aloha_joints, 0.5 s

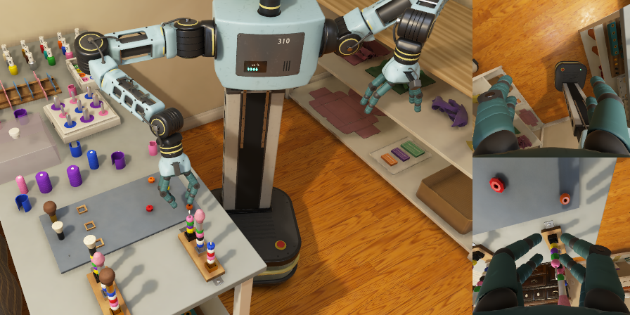R joints 100 80 -117 127 69 -57 -48, 445 -276 104, 36 12 -92, -20 98 5, 27, tips 19 -21 131, 19 22 131, -19 22 131, -19 -22 131. L joints -9 130 30 112 -47 90 -54, 385 277 361, 0 0 -100, 0 -100 0, 112, tips 19 66 131, 19 -66 131, -19 -66 131, -19 66 131. Torso joints 697. Base. Camera 1333 -246 1076, -73 10 -68, 10 99 4
[-0.160, 2.267, 0.526, 1.949, -0.825, 1.563, -0.948, 1.00, 0.019, 0.066, 0.131, 0.019, -0.066, 0.131, -0.019, -0.066, 0.131, -0.019, 0.066, 0.131, 1.754, 1.392, -2.034, 2.216, 1.197, -0.990, -0.837, 0.24, 0.019, -0.021, 0.131, 0.019, 0.022, 0.131, -0.019, 0.022, 0.131, -0.019, -0.022, 0.131, 0.697, 0.000, 0.000, 0.000]

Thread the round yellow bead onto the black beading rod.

[-0.160, 2.267, 0.526, 1.949, -0.825, 1.562, -0.948, 1.00, 0.019, 0.066, 0.131, 0.019, -0.066, 0.131, -0.019, -0.066, 0.131, -0.019, 0.066, 0.131, 1.682, 1.506, -2.056, 2.321, 1.245, -1.197, -0.616, 0.24, 0.019, -0.021, 0.131, 0.019, 0.021, 0.131, -0.019, 0.021, 0.131, -0.019, -0.021, 0.131, 0.697, 0.000, 0.000, 0.000]
